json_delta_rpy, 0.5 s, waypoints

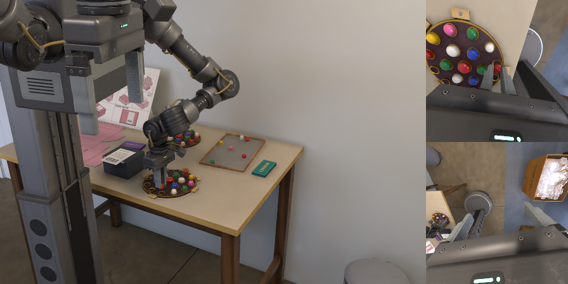R 413 -479 592, 0 0 -100, 0 -100 0, 110. L 151 200 50, 0 0 -100, -27 -96 0, 16. Base. Camera 687 -928 779, -27 87 -42, 96 30 0

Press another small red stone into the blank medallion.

{"right": {"position": {"x": 0.2, "y": -0.7, "z": -0.4}}, "left": {"position": {"x": -0.4, "y": 0.4, "z": -27.3}, "rotation": {"roll": 0.1, "pitch": 0.0, "yaw": 0.1}, "grip": 0.00}}
